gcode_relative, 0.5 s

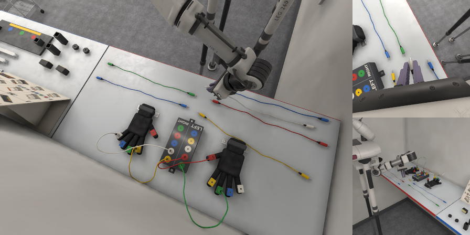R 564 53 948, -6 -49 -87, -99 12 0, 11. Base. Camera 873 119 1534, -21 -21 -95, -50 86 -7

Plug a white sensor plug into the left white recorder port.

G91 G1 X61.9 Y4.6 Z14.3 A16.2 B-2.3 C-12.2 S0.0
